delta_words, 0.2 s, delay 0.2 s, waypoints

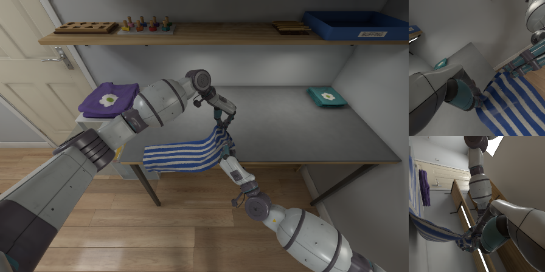R 98 543 420, 1 9 100, -69 -72 7, 0, tips 18 39 153, 29 54 152, 6 55 152. L 91 549 551, 1 100 -1, -100 1 1, 0, tips 23 -47 155, 31 -66 156, 4 -59 153. Base. Head 0 49. Camera 1492, 0 75 66, 100 0 0

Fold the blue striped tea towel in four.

R left 40 up 30 tipright 11t507537485i499482491m501494496 L left 40 up 30 tipleft 1t504456479i496531486m503509494 B500500500 E500500
